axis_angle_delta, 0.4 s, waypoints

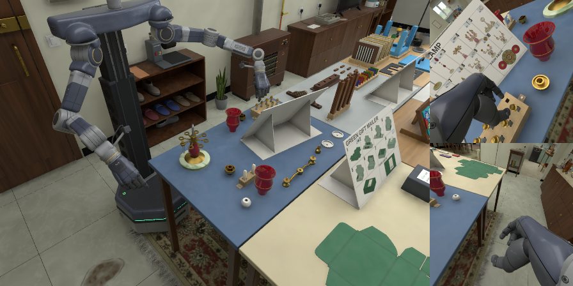R 548 -360 153, 7 40 -92, 98 -20 -1, 24, tips 15 19 124, 15 74 125, 7 44 74, -10 40 66, -21 39 59. L 481 501 118, -1 -1 -100, -80 61 0, 13, tips 15 -27 124, 15 -67 126, 7 -43 74, -10 -40 65, -22 -39 60. Base. Camera 1230 -720 917, -52 58 -63, 75 66 0

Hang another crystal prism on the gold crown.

right position: 0.0 0.0 0.0; rotation: 0.79 -0.52 -0.33 0.1; gripper: 2.4; thumb: 0.0 0.0 0.0; index: 0.0 0.1 0.0; middle: 0.0 0.0 0.0; ring: 0.0 0.0 -0.1; little: 0.0 0.0 0.0
left position: -0.3 0.2 -3.7; rotation: 0.33 -0.48 0.81 1.2; gripper: 1.3; thumb: 0.0 0.0 0.0; index: 0.0 0.0 0.0; middle: 0.0 0.0 0.0; little: 0.0 0.0 -0.1
base: 0.0 0.0 0.0
